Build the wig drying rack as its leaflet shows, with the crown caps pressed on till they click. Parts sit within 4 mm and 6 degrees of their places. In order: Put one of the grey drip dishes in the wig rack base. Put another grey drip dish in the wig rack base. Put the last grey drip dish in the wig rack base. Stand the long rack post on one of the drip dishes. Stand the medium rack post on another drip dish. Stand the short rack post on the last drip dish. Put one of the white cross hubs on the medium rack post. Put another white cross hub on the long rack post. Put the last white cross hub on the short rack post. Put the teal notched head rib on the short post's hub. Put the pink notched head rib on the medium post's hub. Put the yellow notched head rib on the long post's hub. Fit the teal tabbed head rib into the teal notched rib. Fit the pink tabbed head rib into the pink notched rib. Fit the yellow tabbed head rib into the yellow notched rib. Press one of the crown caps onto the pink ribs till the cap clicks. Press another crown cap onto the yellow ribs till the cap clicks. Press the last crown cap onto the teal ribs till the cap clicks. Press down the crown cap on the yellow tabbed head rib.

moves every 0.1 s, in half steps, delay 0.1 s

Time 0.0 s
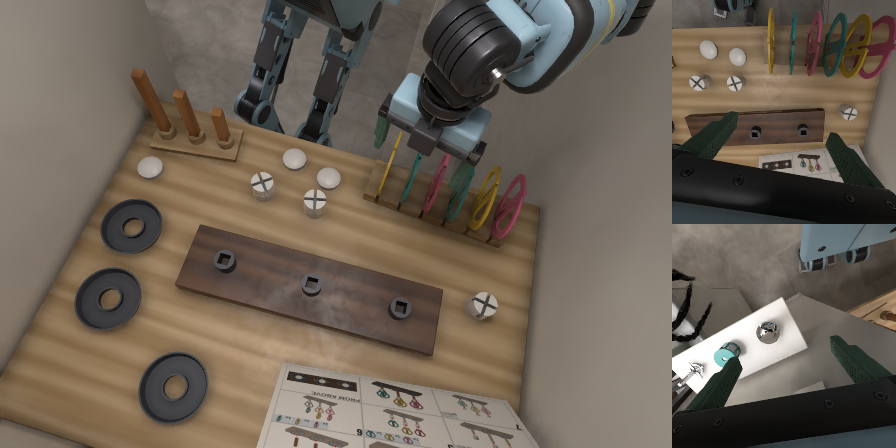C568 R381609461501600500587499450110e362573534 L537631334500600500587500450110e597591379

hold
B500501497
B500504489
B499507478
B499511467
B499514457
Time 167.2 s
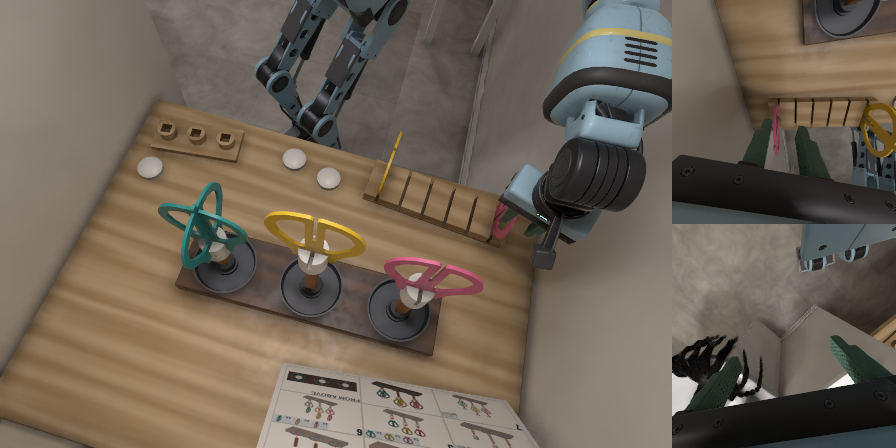C568 R395609517501600500567499425110e400573592 L587656320509598518411500546031e587584385

L540540501502474498500
L520520502500486498500
L506506501
L500500500500500500500
L500500500
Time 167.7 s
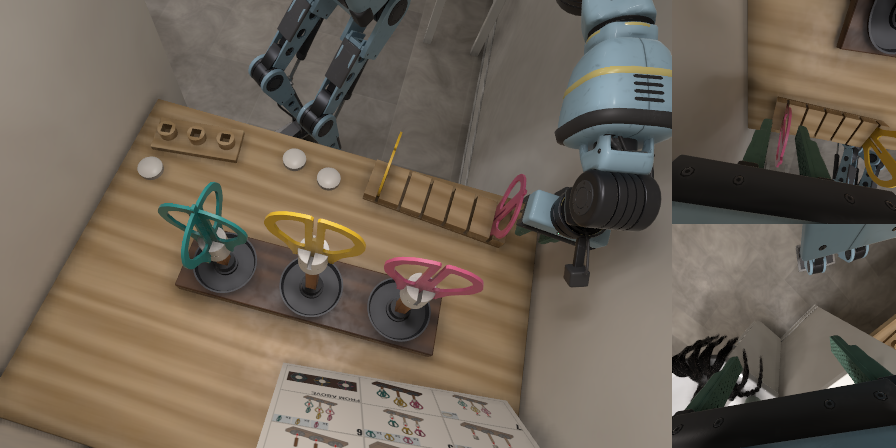C568 R395609517501600500567499425110e400573592 L592661320507598519406500534031e587587384

hold
B499499500
B493495500
B482487500
B471479500
B466476500
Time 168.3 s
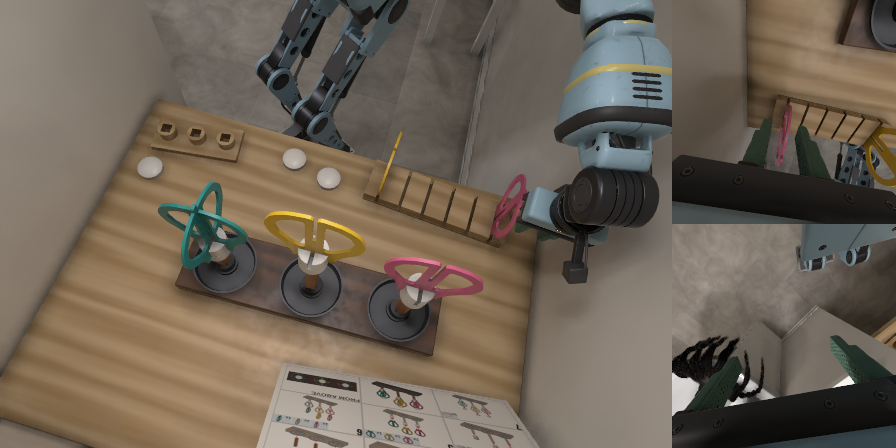C568 R397609524501600500567500425110e401573600 L594662327507598520406500534031e589587392

B469477500
B478484500
B490493500
hold
hold
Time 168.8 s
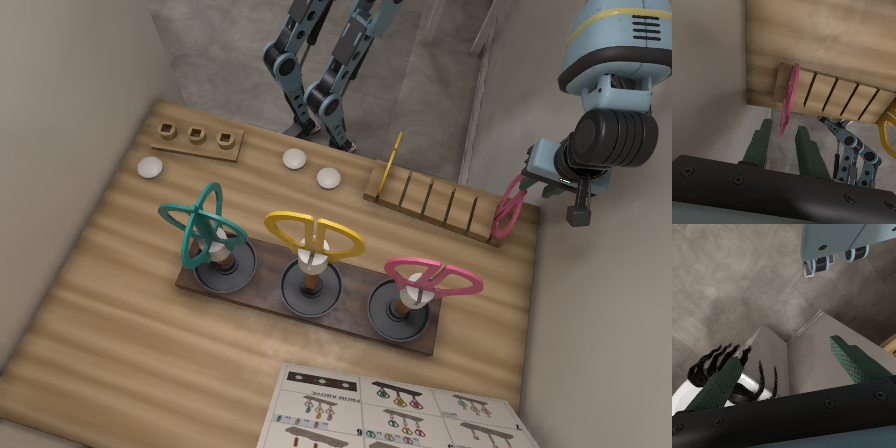C568 R400609538501600500567499425110e404573612 L597661340507598519406500534031e592587404

hold
hold
hold
hold
hold
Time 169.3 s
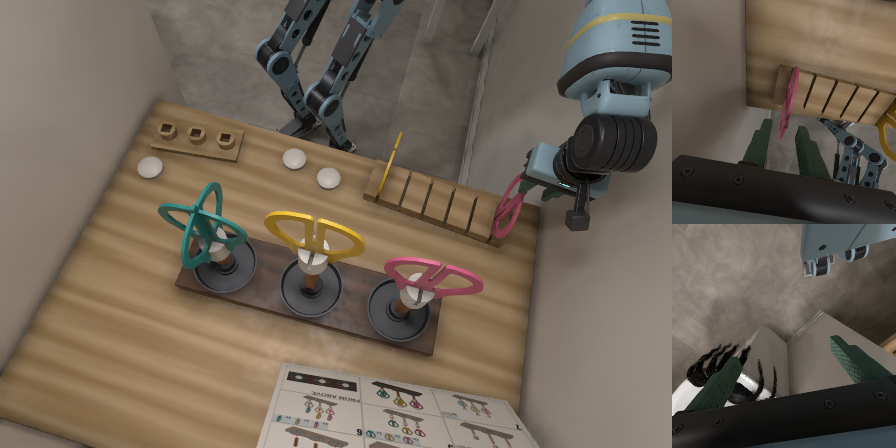C568 R400609537501600500567499425110e404573612 L597661340507598519406500534031e592587404

hold
hold
L498496500492500503500
L498494500483500506500
L498492500475500509500
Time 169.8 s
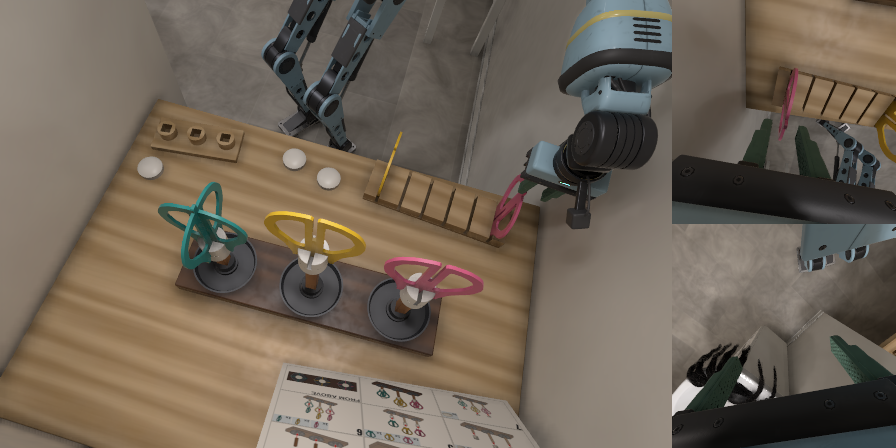C568 R400609537501600500567499425110e404573612 L596661340504599511406500534031e593584407

L498494500473500509500
L498508500483500506500
L498522500492500503500
L498520498498500502500
hold
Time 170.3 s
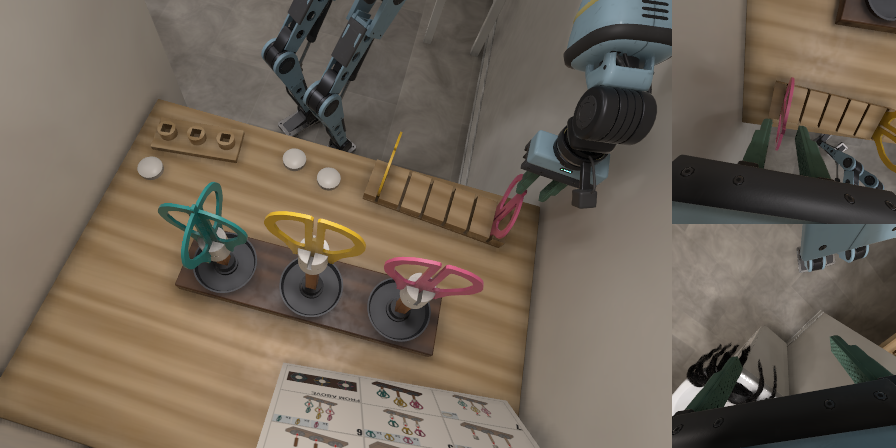C568 R400609537501600500567499425110e404573612 L596663340500600500406500534031e597582413

hold
hold
L500520500
L498542498
L498558498
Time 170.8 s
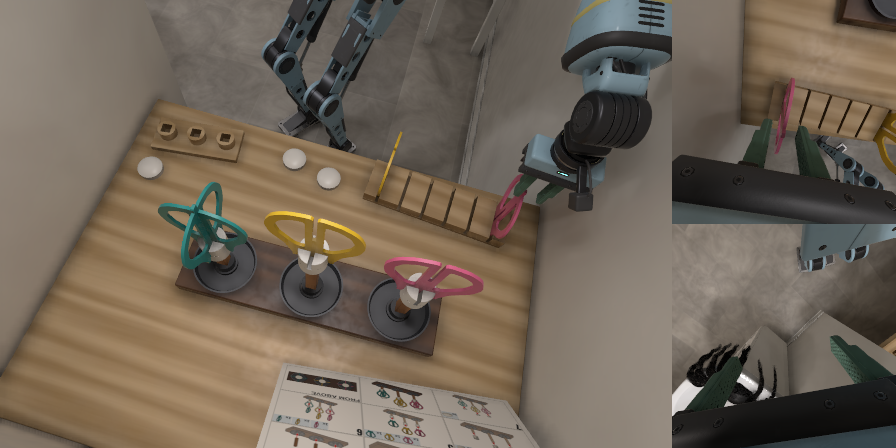C568 R400609537501600500567499425110e404573612 L595669340500600500406500534031e597583411

L500562498
L500556500
L500542500
L500522500
hold
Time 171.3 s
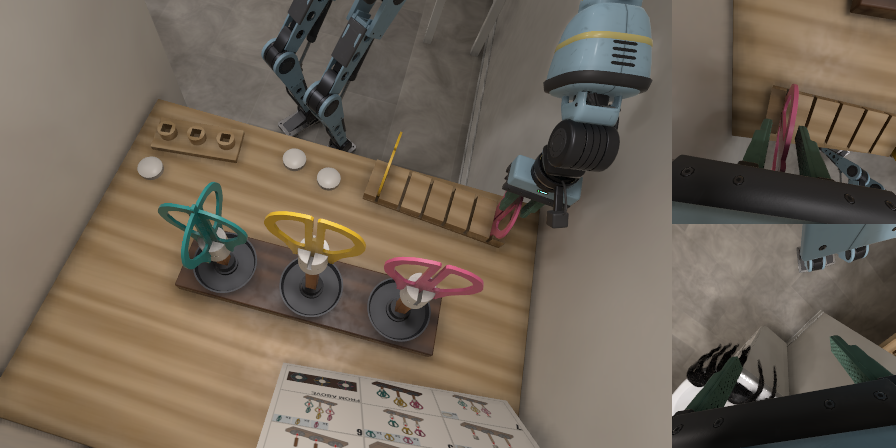C568 R400609537501600500567499425110e404573612 L595680339500600500406500534031e596589408

L500500500
hold
L500500500500502500470
hold
hold
hold
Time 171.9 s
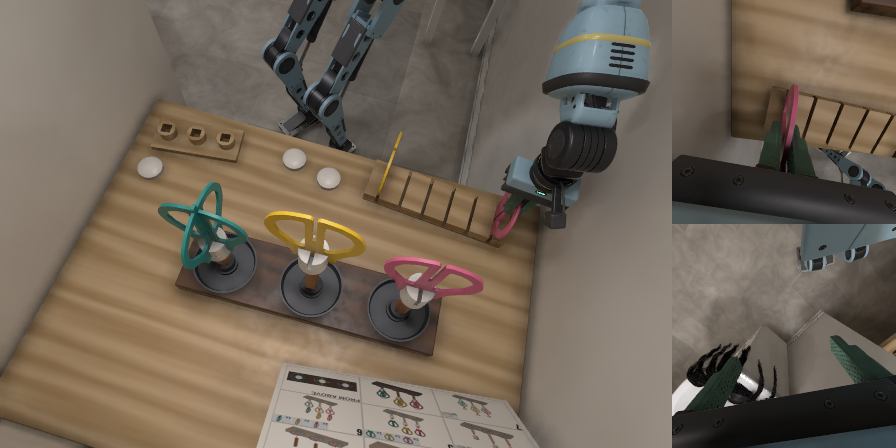C568 R400609537501600500567499425110e404573612 L595680340500600500406500535005e596589408

hold
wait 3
L500476500
L500450500500502500500
L498430500500518500500
L496422498500536498500
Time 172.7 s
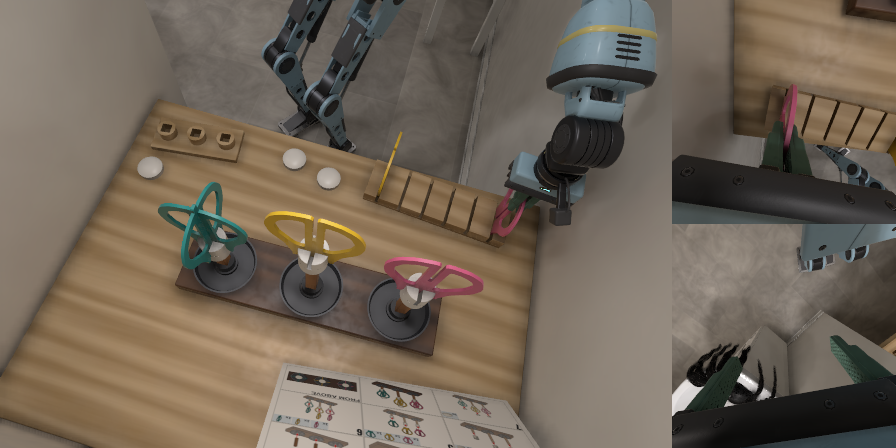C568 R400609537501600500567499425110e404573612 L595671339500600500408500540005e597585410

L492424497500552500500
L490432497500562500500
L490436497500566500500
L490436497500566500500
L489438495500566500500
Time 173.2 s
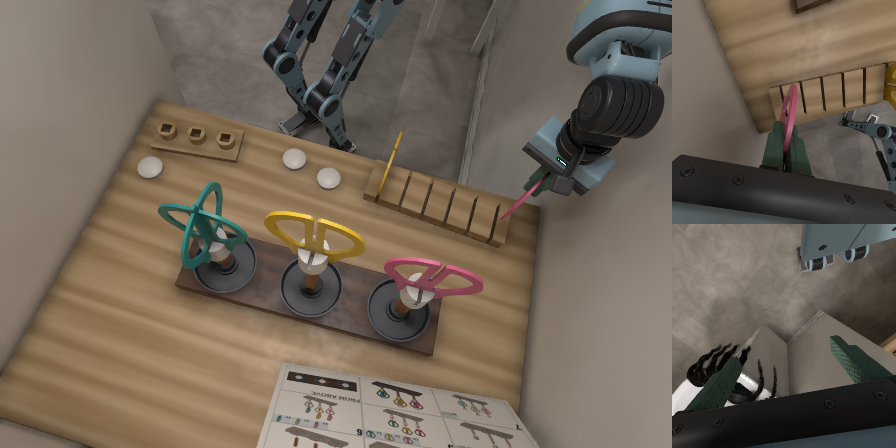C568 R400609537501600500567499425110e404573612 L593652339500600500444500583005e598581414

L490436497500566500500
L490438497500566500500
L490438497500566498500
L488438497500566498500
L487438495500566500500
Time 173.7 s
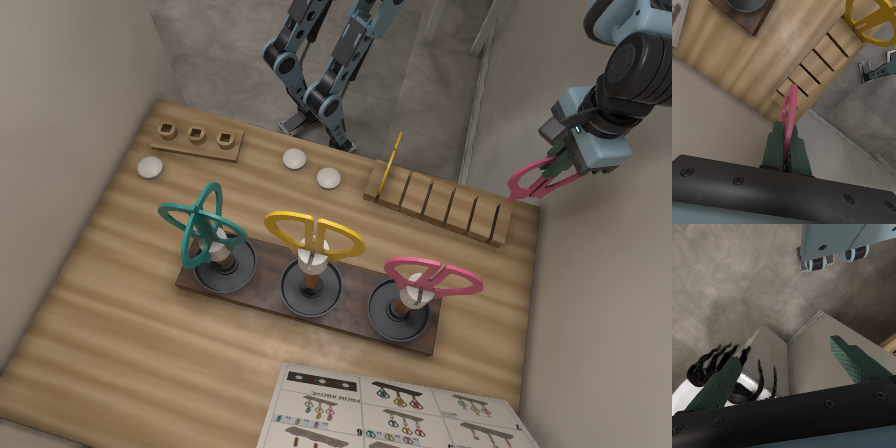C568 R400609537501600500567499425110e404573612 L590635338500600499503501600005e597579415

L487438495502566500500
L490438497502566500500
L490436497500566500500
L488438497500566500500
L488438497500566498500
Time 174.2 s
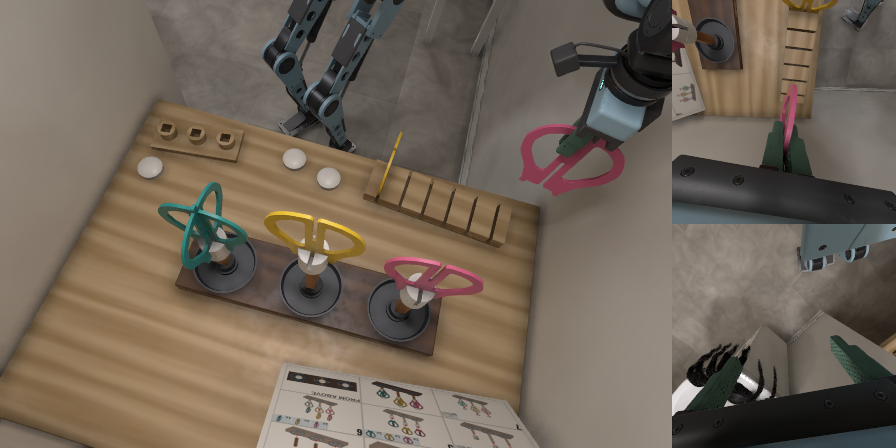C568 R400609537501600500567499425110e404573612 L587617337500600500561500579005e594578412

L488438497500566498500e479478490
L488438499500566500500e473464495
L488438499500566500500e468454498
L488440497498564500500e467460494
L490444497498558500500e471474491
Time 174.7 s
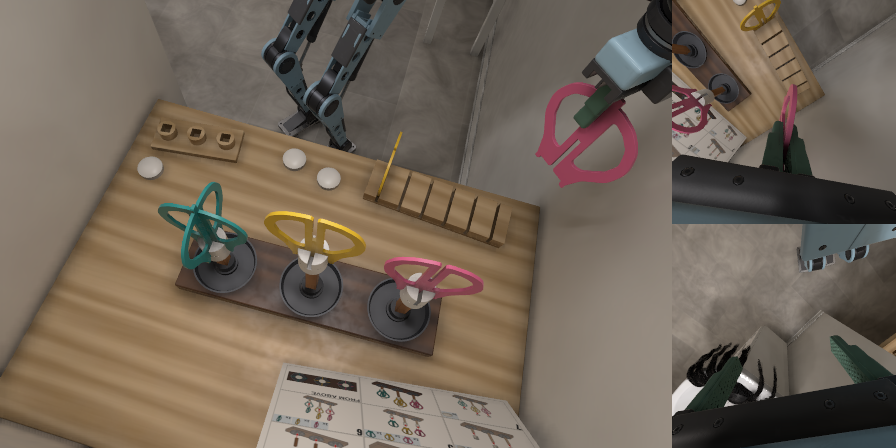C568 R400610537501600500567499425110e404573612 L583601336500600500596500529005e587569410

L492456499500546500500e475476493
L494468499500534500500e477476497
L498484500500518500500e486484500
L500496500e494496501
L500500500
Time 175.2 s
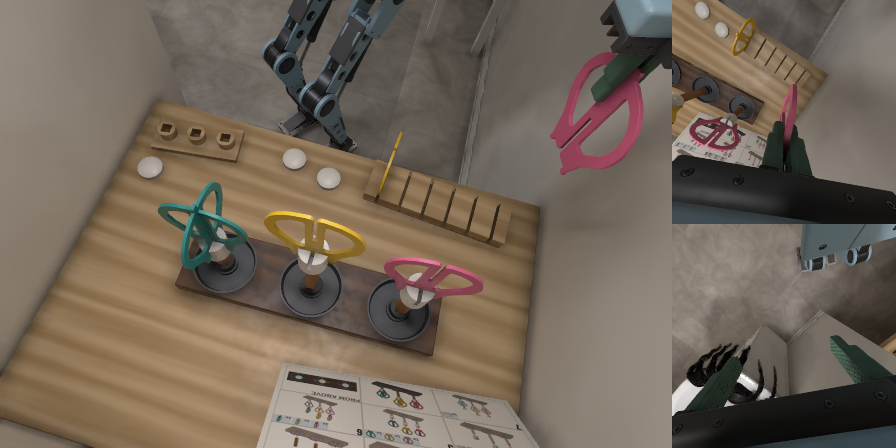C568 R400610537501600500567499425110e404573612 L582593336500600500600500503005e582565409

hold
hold
B500504494
B501511485
B502519474
B502525465
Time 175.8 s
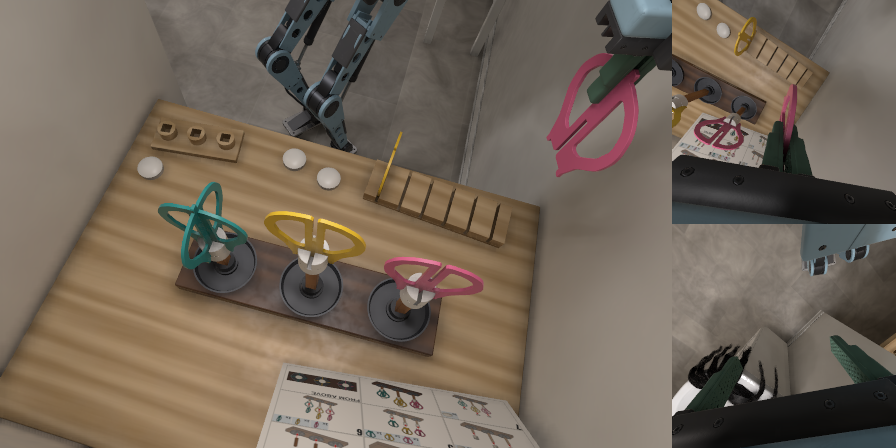C568 R402610538501600499564499423110e411573613 L578593332500600500600500500005e580564402

B503530459
B503532456
B503532456
B503529459
B502525464
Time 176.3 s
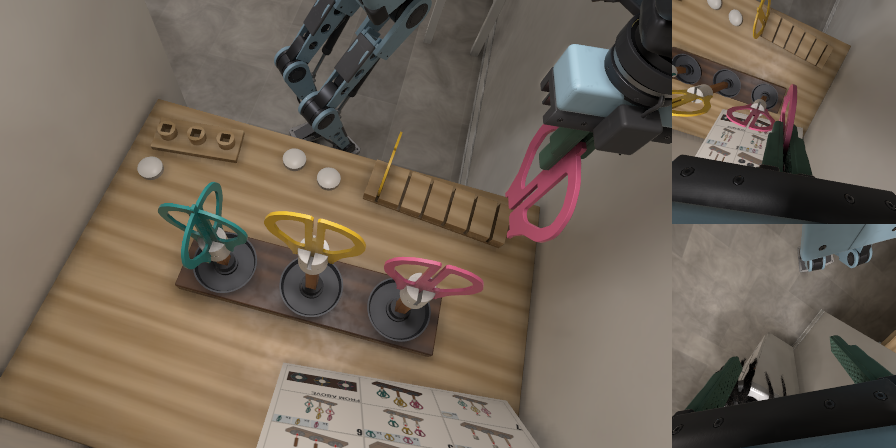C568 R416609540500600500551499414110e437573612 L558594308500600500599500485005e570565377

B501519472
B501513482
hold
hold
hold
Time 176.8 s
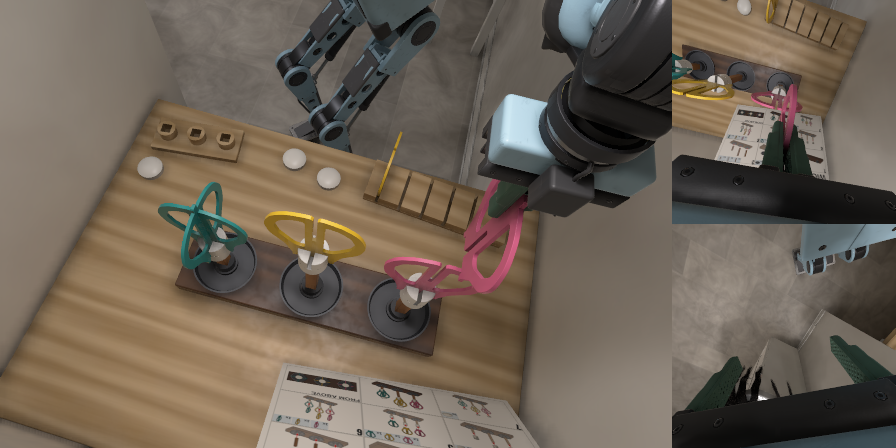C568 R423609539500600500545500411110e446573611 L547594298500600501597500477005e565565369

hold
hold
hold
hold
hold
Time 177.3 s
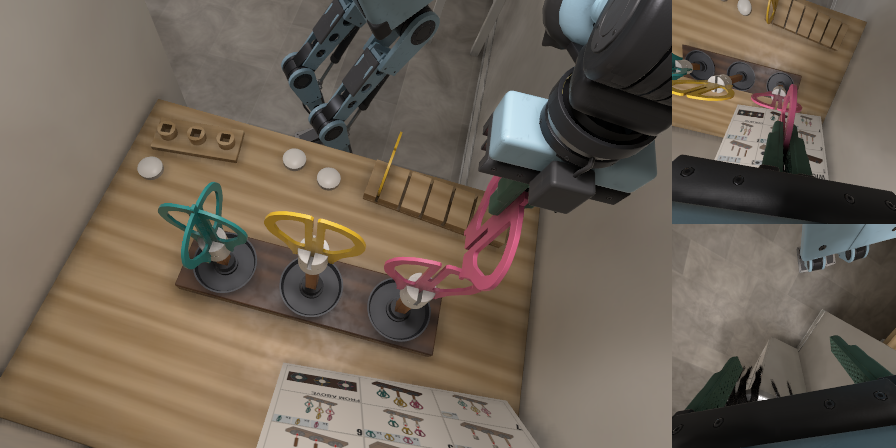C568 R422609540501600500545499411110e446573611 L547593299500600500597500478005e566565369

L481514497500502500500
L467528492500506500500
L474524493
hold
L498498501
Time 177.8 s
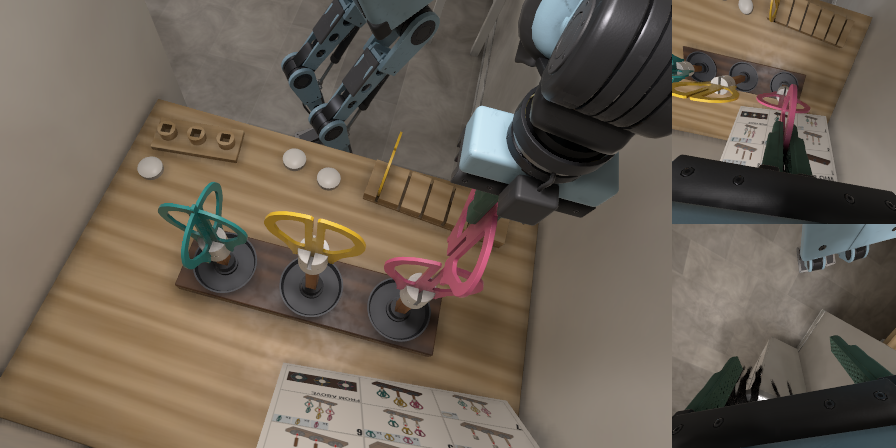C568 R422610540501600500545499411110e446573611 L542598297500600501597500475005e565566367

hold
L502502499
L506516498
L508532499500498500500
L508544499
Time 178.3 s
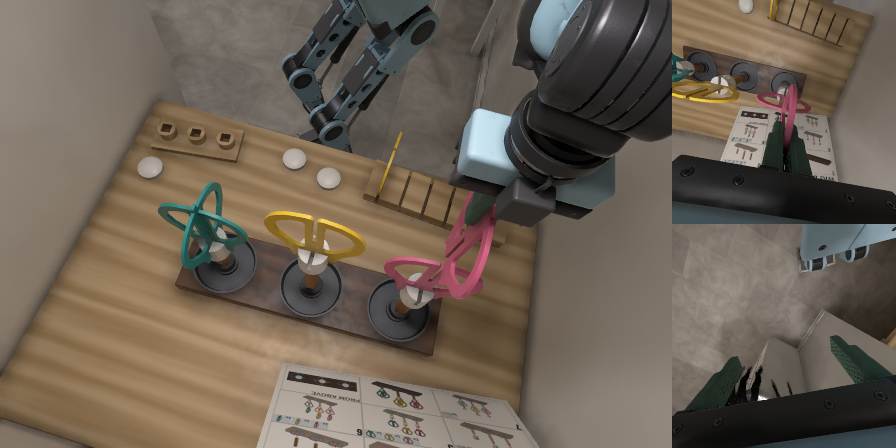C568 R422610540501600500545499411110e446573611 L543600297500600500597500475005e567568368

L504552499
L500556500
L498554501
L500548500e513512501
L500538500
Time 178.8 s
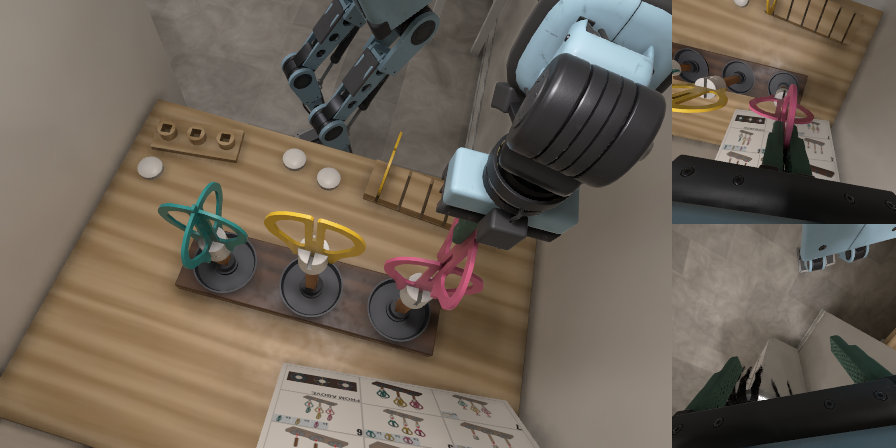C568 R422609540501600500545499411110e446573611 L543614297500600500597500476005e573573368

L500520500
hold
hold
hold
L500502500
L502506499
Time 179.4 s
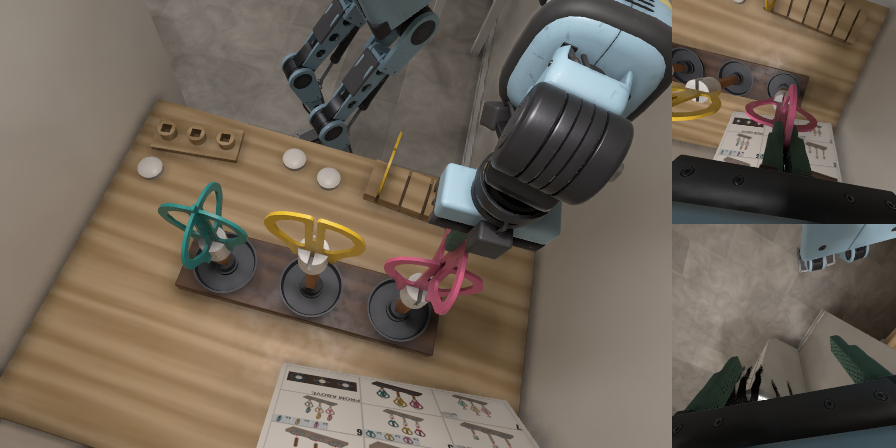C568 R422609540501600500545499411110e446573611 L543618297500600500597500476005e574574368

L502510499
L500512500
L500512500
L500512500
L498510501
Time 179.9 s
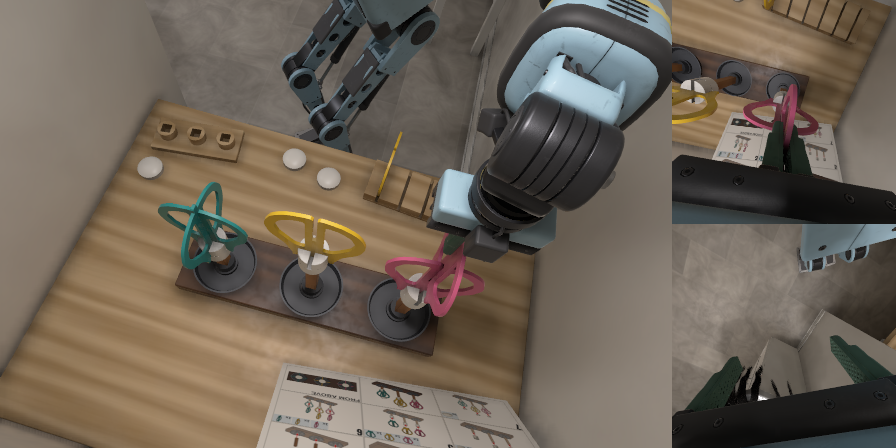C568 R422609540501600500545499411110e446573611 L543621297500600500597500476005e574575368

L498510501
L500512500
L502512499
L500510500
L500510500
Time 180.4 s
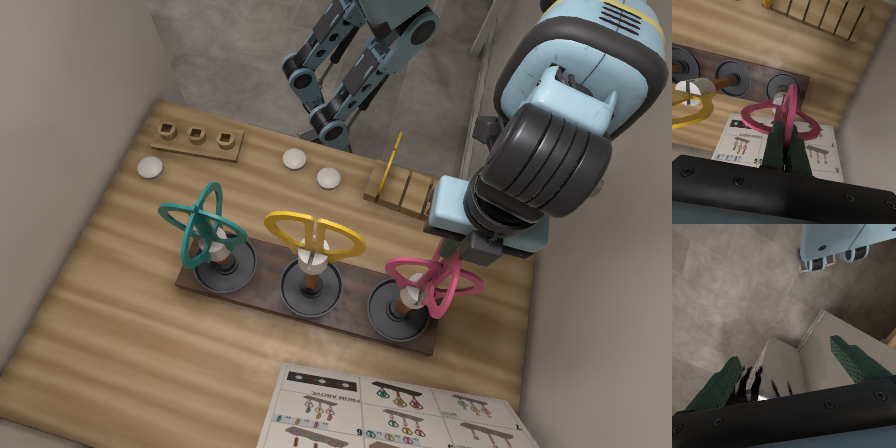C568 R423609540501600500545499411110e446573611 L543624297500600500597500476005e575576368

L500510500
L500512500
L500510500
L500510500
L500510500
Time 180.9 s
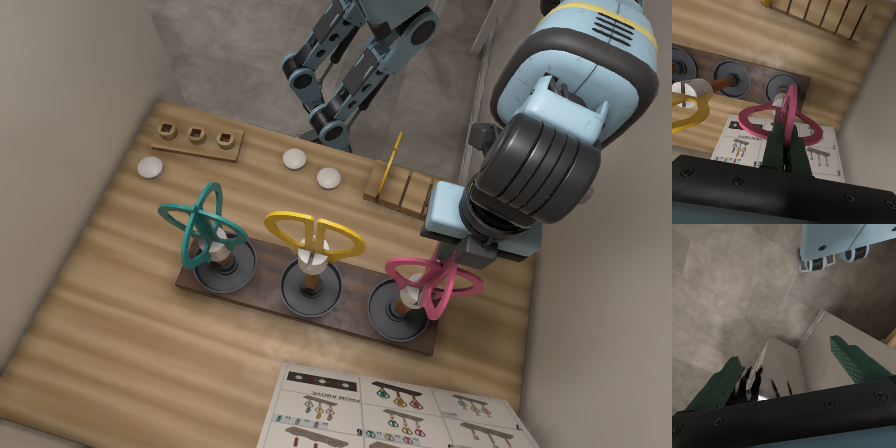C568 R422609540501600500545499411110e446573611 L543627297500600500597500476005e576577367

L500512500
L500510500
L500510500
L500510500
L500512500
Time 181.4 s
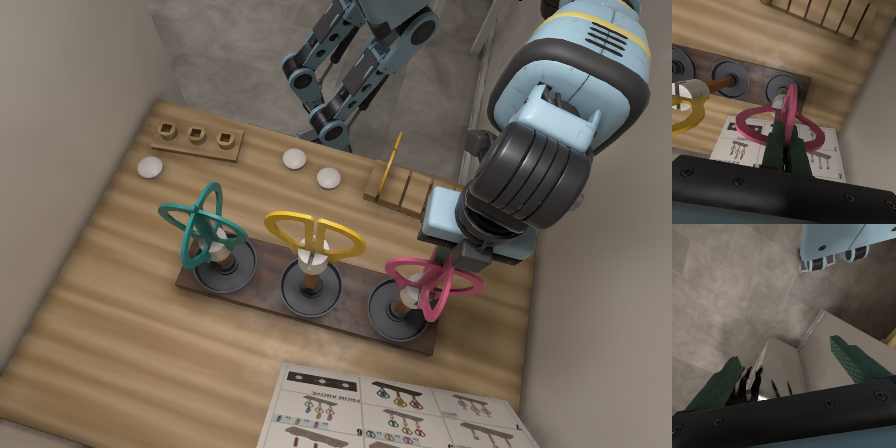C568 R422609540501600500545499411110e446573611 L543630297500600500597500476005e576578367

L500512500
L500510500
L500510500
L500510500
L500512500
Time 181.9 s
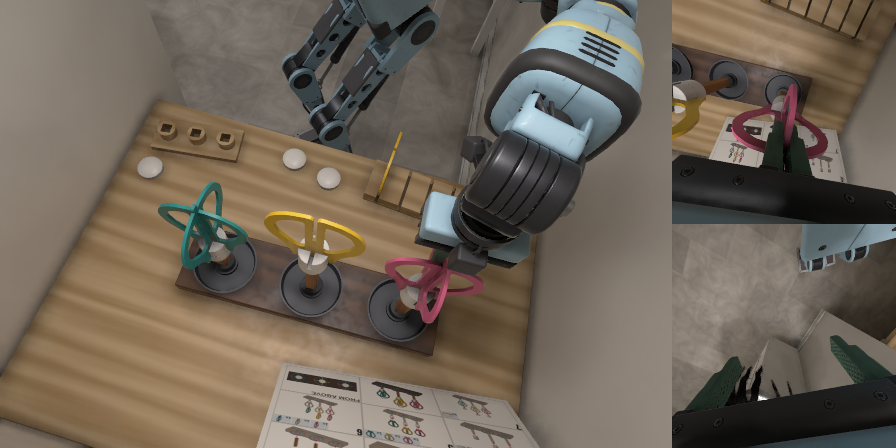C568 R422609540501600500545499411110e446573611 L543633297500600500597500476005e577579367

L500512500
L500510500
L500510500
L500510500
L500508500
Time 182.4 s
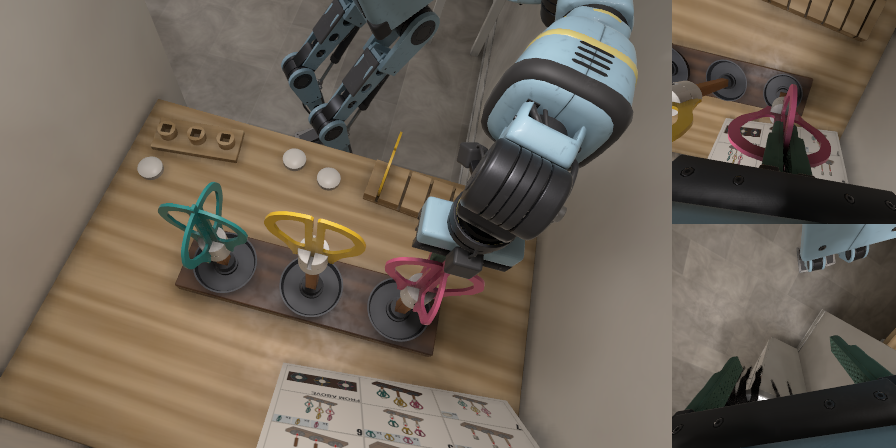C568 R422609540501600500545499411110e446573611 L543636297500600500597500476005e577580367

L500508500
L500508500
L500508500
L500510500
L500500500
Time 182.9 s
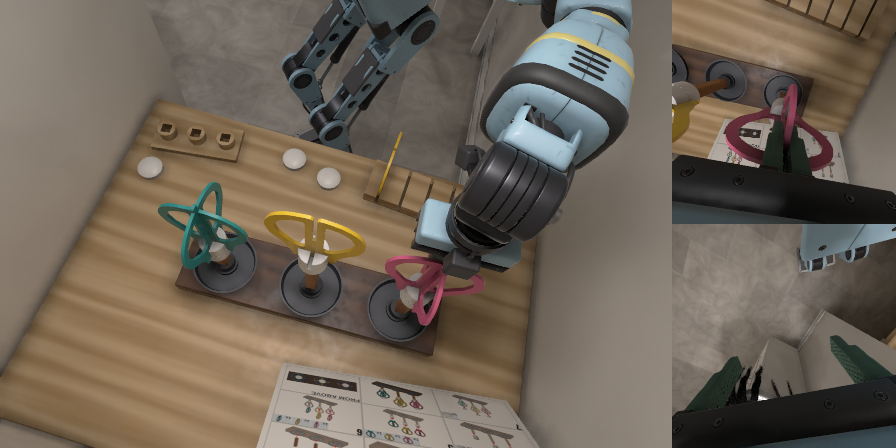C568 R422610540501600500545499411110e446573611 L543637297499600500597501476005e577580367

hold
L501502497
hold
hold
hold
L500502500500500500521
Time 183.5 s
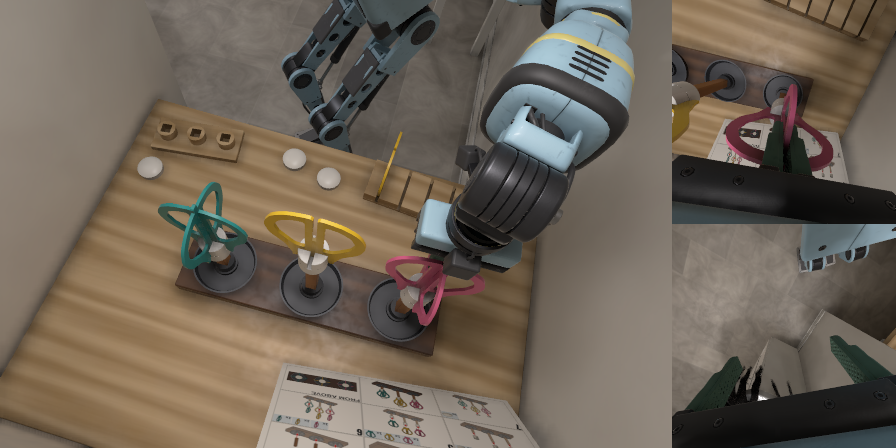C568 R422609540501600500545499411110e446573611 L543637297500600500597501476005e577580367

hold
hold
hold
hold
hold
